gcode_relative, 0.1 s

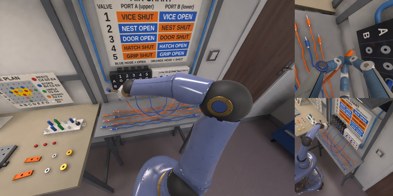R 559 213 194, 68 27 -68, 65 -66 38, 1, tips 0 -7 148, 7 5 147, -8 6 148. Base. Head -10 41. Camera 23 137 617, 74 -13 -66, -18 -98 0

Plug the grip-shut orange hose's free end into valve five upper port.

G91 G1 X-5.5 Y-12.4 Z16.9 A0.0 B-0.4 C-2.6 S1.4
